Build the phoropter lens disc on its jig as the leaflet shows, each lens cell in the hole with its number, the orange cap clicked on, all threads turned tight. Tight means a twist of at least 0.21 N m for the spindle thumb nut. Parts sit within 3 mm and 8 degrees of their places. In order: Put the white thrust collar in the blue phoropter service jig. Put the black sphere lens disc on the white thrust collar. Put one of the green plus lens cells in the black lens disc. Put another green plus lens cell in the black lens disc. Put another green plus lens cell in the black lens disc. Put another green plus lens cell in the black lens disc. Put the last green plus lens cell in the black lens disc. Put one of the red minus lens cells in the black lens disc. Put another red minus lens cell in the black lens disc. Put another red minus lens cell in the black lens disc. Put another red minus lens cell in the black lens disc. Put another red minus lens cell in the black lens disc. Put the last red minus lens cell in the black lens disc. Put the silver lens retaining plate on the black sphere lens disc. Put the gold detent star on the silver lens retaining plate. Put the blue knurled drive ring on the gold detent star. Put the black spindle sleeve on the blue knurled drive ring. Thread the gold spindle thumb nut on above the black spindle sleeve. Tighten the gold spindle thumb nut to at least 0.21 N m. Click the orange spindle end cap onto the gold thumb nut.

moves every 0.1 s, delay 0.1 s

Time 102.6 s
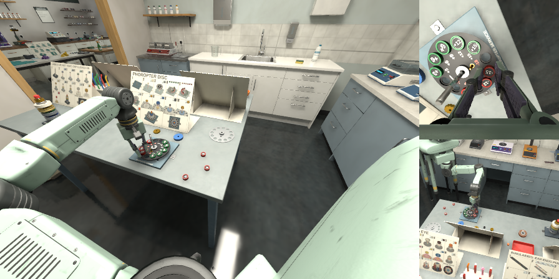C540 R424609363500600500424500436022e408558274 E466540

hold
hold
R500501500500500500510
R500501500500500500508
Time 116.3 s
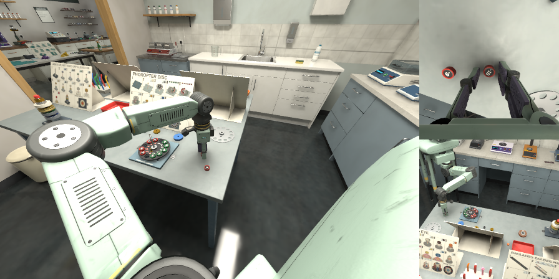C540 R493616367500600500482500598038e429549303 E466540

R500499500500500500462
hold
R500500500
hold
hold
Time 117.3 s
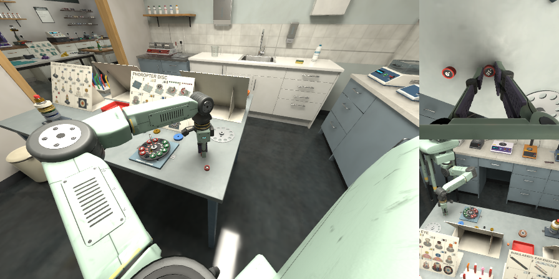C540 R493615366500600500482500598022e429549302 E466540

R493478498500516500500
R487474496500525500500
R482475496500531500500
R480477495500535500500e489503489
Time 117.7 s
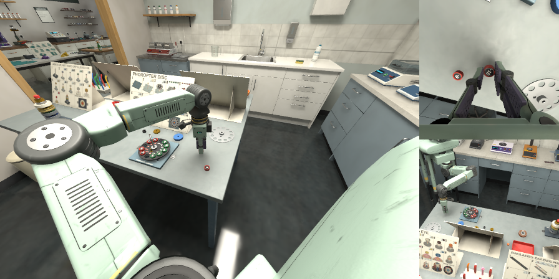C540 R489605365500600500510500600022e426547299 E466540

R479481494499536501500e489507491
R478484494499537501500e489507490
R478486495500537500500
R478487495500538500500
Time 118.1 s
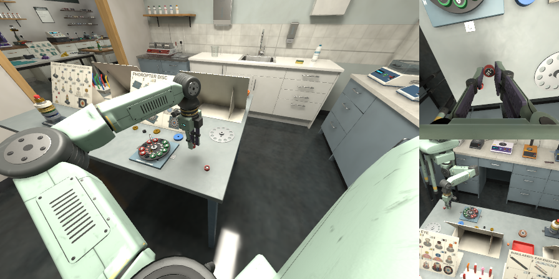C540 R480597363500600500560500580022e421550294 E466540

R478488494500539501500
R480489494500539501500
R480490495500538500500e492503490
R479491495499538500500e493495486
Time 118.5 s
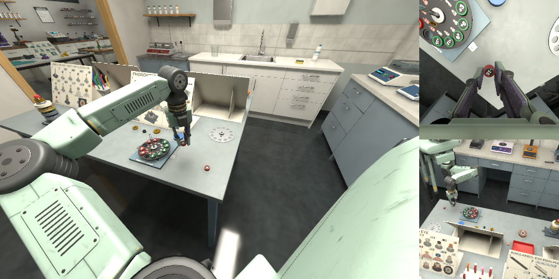C540 R471592361500600500594500534022e417552289 E466540

R478492495500539500500e493497487
R479492495500539500500e494496486
R479493495500538501500e495494486
R477494495500539501500e494500488
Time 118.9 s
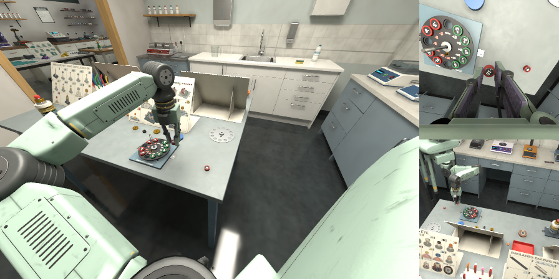C540 R461589358500600500597500477022e415550283 E466540

R476496496500539500500e494498487
R475499497499539500500e495497487
R476501498500538501500e494503490
R475503499500539500500e495500488
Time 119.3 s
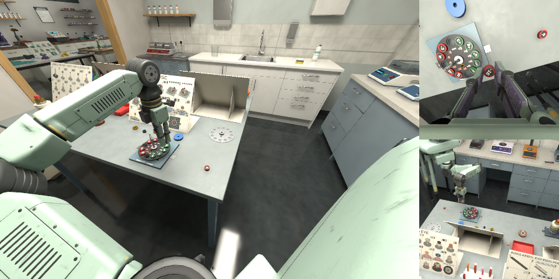C540 R451587357500600500569500427022e412551278 E466540

R475505500500538500500e495501489
R474508501500538500500e495506492
R474512503500537500500e496503492
R474515504500536500500e496504493
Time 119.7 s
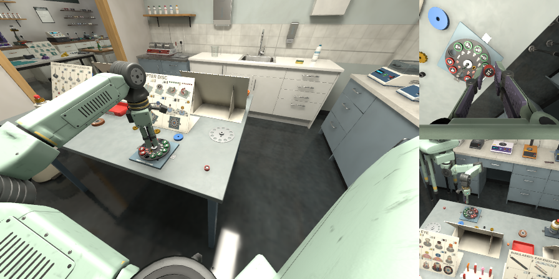C540 R440590357500600500519500402022e410552274 E466540

R477517504500533501500
R480520503500528501500
R487517502501520500500
R494513501501512500500
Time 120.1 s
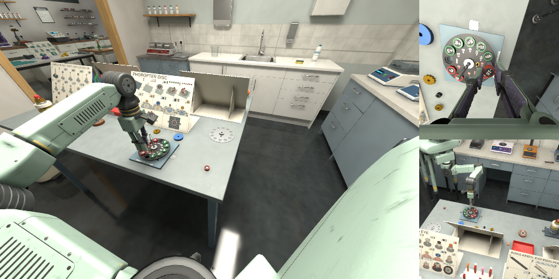C540 R430598358500600500474500403022e408557273 E466540

R498506501500505501500
R500502500
R500500500500501500500
hold
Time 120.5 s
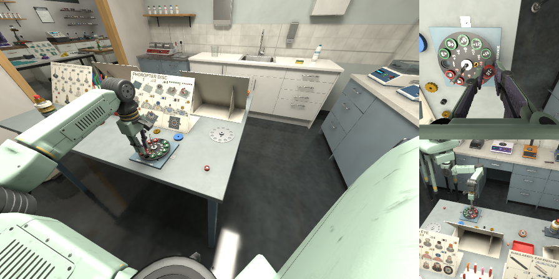C540 R429601359500600500467500406022e408558273 E466540

hold
hold
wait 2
R501507500
R501515500
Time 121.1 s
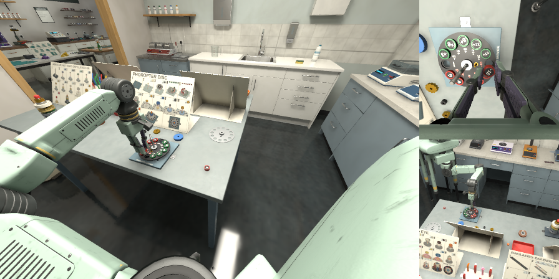C540 R430602359500600500466500406022e408559273 E466540

R501519500
R500518500
R500514500
R500509500
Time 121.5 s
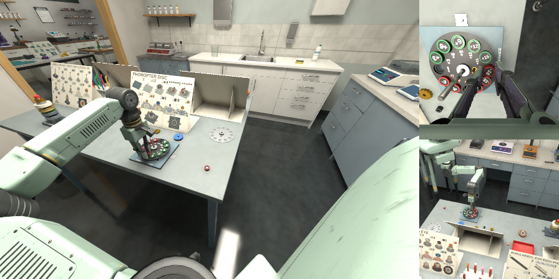C540 R430609359500600500466500406022e407562272 E466540

R500504500
hold
hold
R500501500500500500510
R500501500500500500507
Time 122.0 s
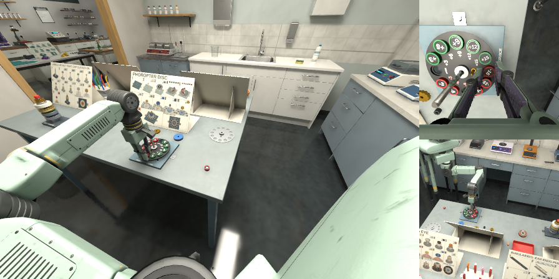C540 R430610359500600500466500406022e406563272 E466540

hold
hold
R500496500500500500509
R500489500
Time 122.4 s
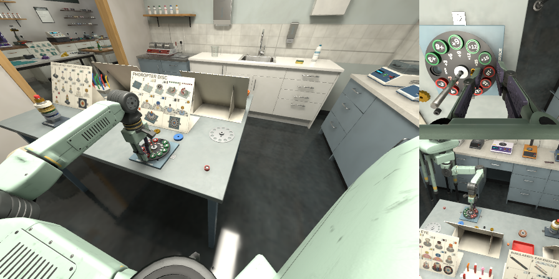C540 R430610359500600500466500406030e407562272 E466540

R504481499
R510476498
R522477497
R537480495
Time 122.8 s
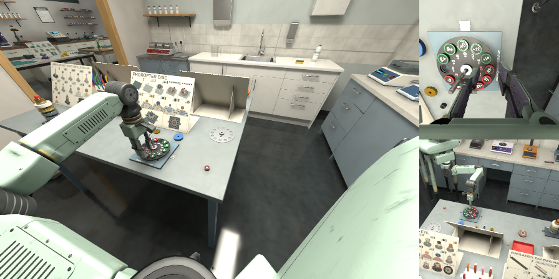C540 R434600358500600501466500406038e408558273 E466540

R547486493
R551490492
R552493491
R553495491
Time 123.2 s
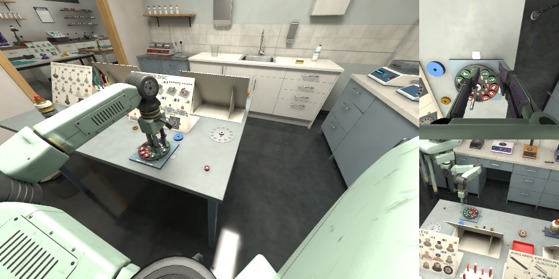C540 R456596354499600500466500406038e411553278 E466540

R554499491
R554504491
R552510490
R551515489
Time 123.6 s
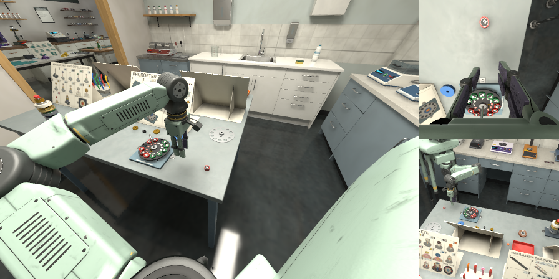C540 R479597350499600500466500406038e417550287 E466540

R546521490
R541525492
R529525494
R516520497
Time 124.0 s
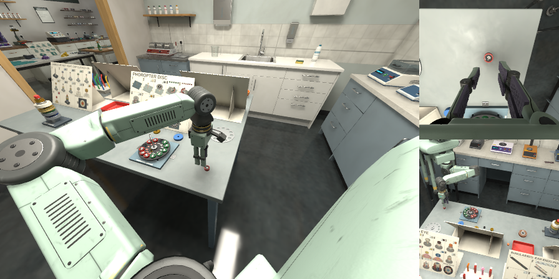C540 R496607347499600500466500406038e422551296 E466540

R506513499
hold
hold
hold
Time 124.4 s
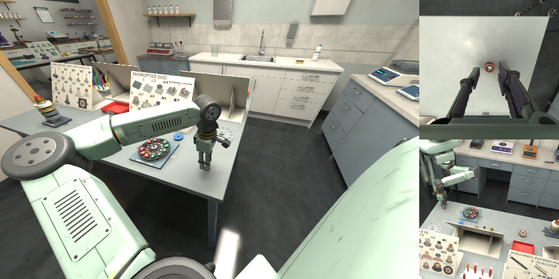C540 R498610346500600500466500406038e423552297 E466540

R500500500
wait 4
R499506500
R499512500
R500514500
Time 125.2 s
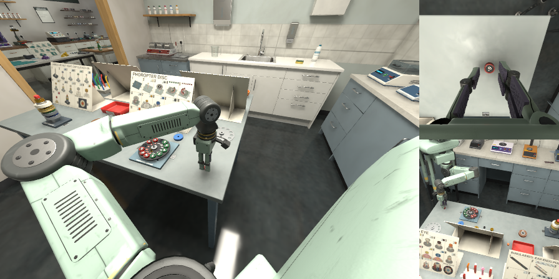C540 R498613346500600500466500406038e422554297 E466540

R500512499
R500507499
hold
hold
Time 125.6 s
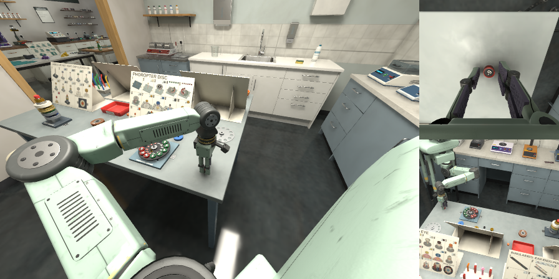C540 R498616346500600500466500406038e422555297 E466540

R500500500500500500462
hold
hold
hold
hold
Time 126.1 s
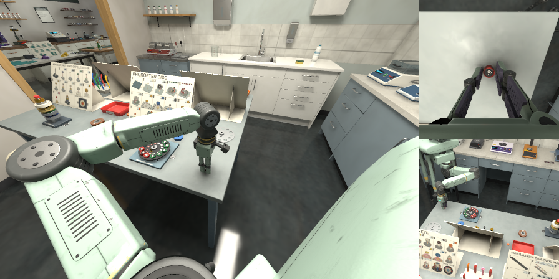C540 R498616346500600500466500406023e422555297 E466540

hold
hold
hold
R500493501
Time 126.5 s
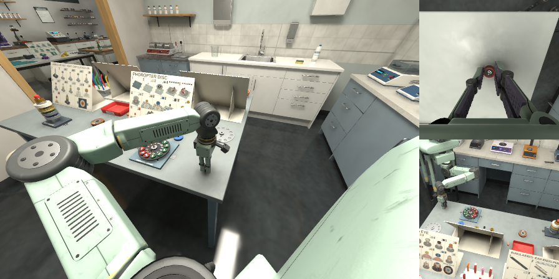C540 R498616346500600500466500406022e422555297 E466540

R500485501500503500500
R500475500500511500500
R500467499500520500500
R500465500500525500500
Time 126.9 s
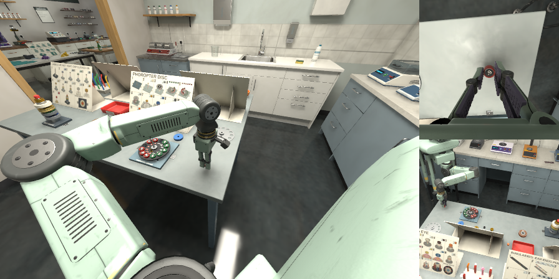C540 R498606346500600501452501413022e422552296 E466540

R500465500499527500500
R500466500499526500500
R500469500500522500500
R500477500500515500500
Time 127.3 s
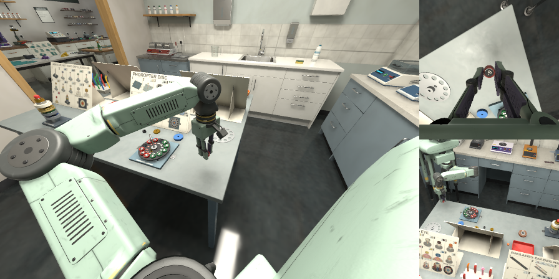C540 R498591346501600500423501436022e424550297 E466540

R500485500500508501500
R500492500500504501500
hold
hold
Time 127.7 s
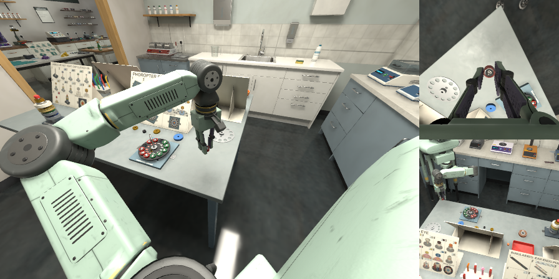C540 R498587346500600500418500443022e425548298 E466540

B501501500
B507504500
B519510500
R499501501 B531517500
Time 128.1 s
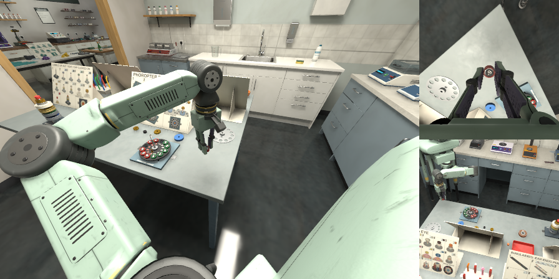C540 R497587346499600501418500443022e424548298 E466540

B542523500
B549528500
B552529500
B551528500
